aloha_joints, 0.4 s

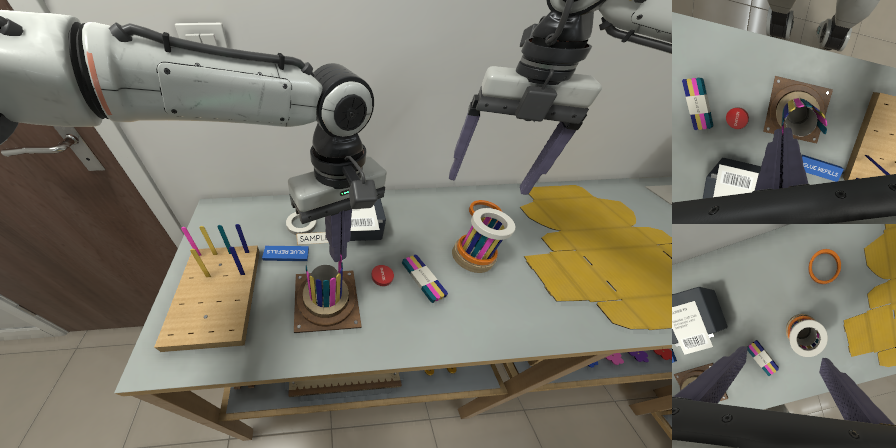R joints 113 51 -100 85 -76 99 -119, 501 -319 1047, 0 0 -100, -45 -89 0, 108. L joints 110 3 -108 83 113 -77 -85, 437 -42 954, -1 0 -100, -34 94 0, 1. Torso joints 350. Base. Camera 150 -9 1321, 69 -7 -72, -11 -99 0
[1.918, 0.048, -1.882, 1.453, 1.968, -1.337, -1.491, 0.01, 1.972, 0.885, -1.748, 1.485, -1.331, 1.732, -2.076, 0.84, 0.350, 0.000, 0.000, 0.000]

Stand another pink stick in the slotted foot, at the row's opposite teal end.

[1.899, 0.044, -1.891, 1.456, 1.950, -1.323, -1.485, 0.00, 1.972, 0.885, -1.748, 1.485, -1.331, 1.732, -2.076, 0.84, 0.350, 0.000, 0.000, 0.000]
